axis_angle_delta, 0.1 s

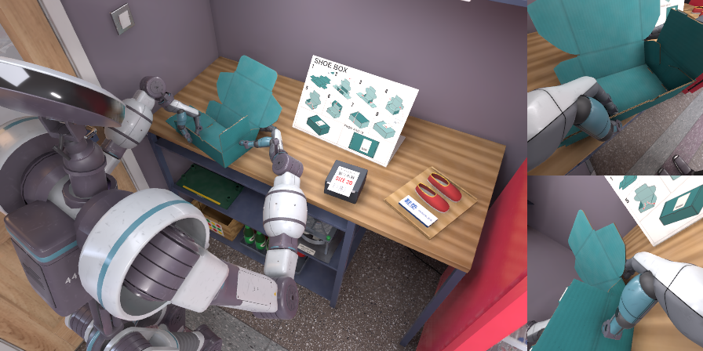R 702 128 934, -13 98 -17, 98 10 -18, 111, tips 18 -1 152, 29 125 151, 6 135 148. L 583 353 891, -40 -37 -84, -91 26 32, 0, tips 24 -49 151, 29 -67 152, 6 -69 152. Base. Camera -82 -587 1953, 49 42 -77, 60 -80 -6

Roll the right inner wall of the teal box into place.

right position: -0.5 0.1 0.2; rotation: 0.13 0.96 0.24 2.1; gripper: 9.6; thumb: 0.3 0.9 0.4; index: 0.1 -0.9 0.6; middle: 0.0 -1.0 0.7
left position: -0.3 -0.1 -0.9; rotation: 0.22 0.89 -0.40 1.0; thumb: 0.1 -2.2 -0.9; index: 0.0 1.1 -0.5; middle: 0.0 0.3 -0.1
base: 0.0 0.0 0.0
